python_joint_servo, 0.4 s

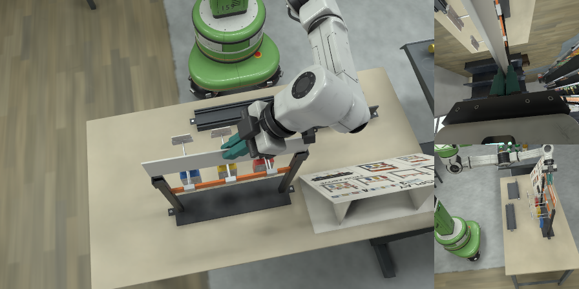R joints -9 80 45 32 -84 -92 72, 1000 -208 1215, -1 -64 -77, 100 -2 0, 7. Torso joints 538. Base. Camera 1240 -252 1842, -38 3 -92, 19 98 -5
arm.servo_j([-0.157, 1.398, 0.786, 0.560, -1.467, -1.609, 1.254])
arm.gripper.move(0.007)
torso.move(0.538)
base.move(0.000, 0.000, 0.000)

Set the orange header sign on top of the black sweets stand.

arm.servo_j([-0.159, 1.392, 0.787, 0.558, -1.462, -1.602, 1.261])
arm.gripper.move(0.000)
